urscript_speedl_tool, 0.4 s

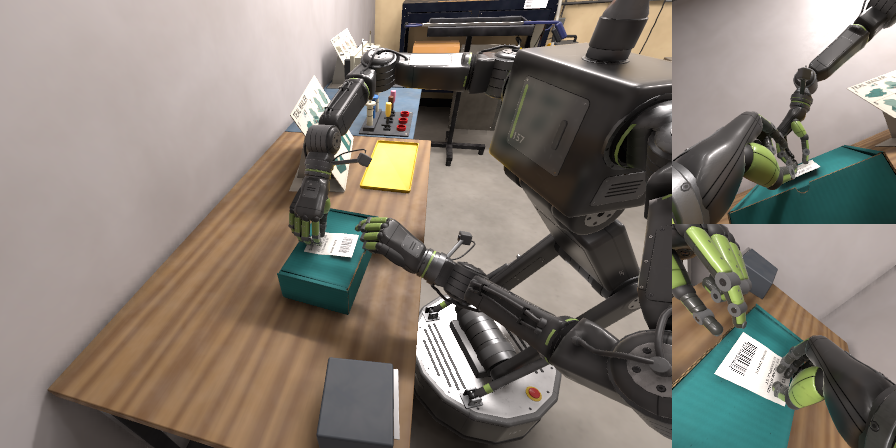R -66 495 560, -1 100 -2, -34 -2 -94, 13, tips 17 34 123, 21 62 125, 4 61 125, -12 64 122, -28 66 109. L 40 461 517, -71 43 55, 45 89 -12, 15, tips 15 -25 124, 15 -68 125, 6 -43 74, -10 -40 66, -21 -39 60. Base. Camera 592, -3 63 77, 100 5 0

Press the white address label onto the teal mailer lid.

speedl(in_tool([0.005, 0.002, -0.023, 0.00, 0.00, 0.00]), a=5) # right
rq_move(214) # right
set_thumb([0.000, 0.000, 0.000]) # right
set_index([0.000, 0.000, 0.000]) # right
set_middle([0.000, 0.000, 0.000]) # right
set_ring([0.000, 0.000, 0.000]) # right
set_little([0.000, 0.000, 0.000]) # right
speedl(in_tool([-0.129, -0.062, -0.040, 0.00, 0.00, 0.00]), a=5) # left
rq_move(215) # left
set_thumb([0.000, 0.000, 0.000]) # left
set_index([0.000, 0.000, 0.000]) # left
set_middle([0.000, 0.000, 0.000]) # left
set_ring([0.000, 0.000, 0.000]) # left
set_little([0.000, 0.000, 0.000]) # left
set_base([0.000, 0.000, 0.000])
